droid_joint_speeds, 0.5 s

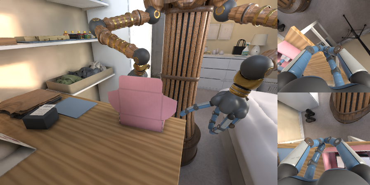R joints 40 80 -112 108 91 -96 36, 487 -212 883, -40 -28 -87, 71 50 -49, 134, tips 0 -13 180, 14 0 181, 0 140 160, -7 2 178. L joints 54 78 -108 100 84 -63 -39, 663 225 853, 2 -25 -97, -8 96 -25, 131, tips 0 10 179, 13 -1 181, 0 -140 160, -13 0 181. Torso joints 379. Base. Camera 1193 98 1235, -84 -35 -42, -38 92 -1

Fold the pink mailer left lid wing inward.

[-0.01, -0.03, -0.07, -0.05, -0.02, 0.05, -0.01, 0.39, 0.000, 0.000, 0.000, 0.000, 0.000, 0.000, 0.000, 0.000, 0.000, 0.000, 0.000, 0.000, -0.16, -0.01, 0.03, -0.12, 0.03, 0.00, 0.03, 0.33, 0.000, 0.000, 0.000, 0.000, 0.000, 0.000, 0.000, 0.000, 0.000, 0.000, 0.000, 0.000, -0.001, 0.000, 0.000, 0.000]
